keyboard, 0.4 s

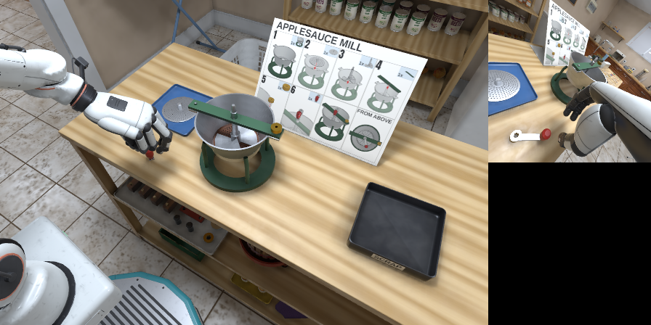R -279 635 557, 5 100 0, 100 -5 -3, 39, tips 21 36 177, 34 97 178, 9 97 178, -14 57 94, -30 56 85. Base. Camera 729, -3 79 61, 100 3 0

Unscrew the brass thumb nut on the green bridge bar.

> z26 thumb 0 -32 2 index -6 33 2 middle -1 -29 -35
